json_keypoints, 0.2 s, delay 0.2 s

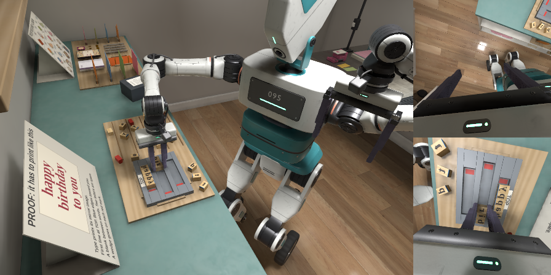R 465 -244 50, 0 0 -100, 90 -44 0, 29. L 280 265 335, 0 0 -100, 0 -100 0, 128. Base. Camera 928 330 779, -61 -48 -63, -64 76 5
{"right": {"points": [464.9, -243.9, 169.6, 442.8, -233.2, 49.7, 486.7, -254.4, 49.6]}, "left": {"points": [280.2, 264.9, 455.0, 280.4, 190.8, 335.1, 280.4, 338.8, 334.9]}, "base": [0.0, 0.0, 0.000]}

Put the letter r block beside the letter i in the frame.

{"right": {"points": [464.2, -246.3, 163.8, 435.4, -232.2, 43.8, 492.8, -260.0, 43.8]}, "base": [-0.2, 0.0, 0.000]}
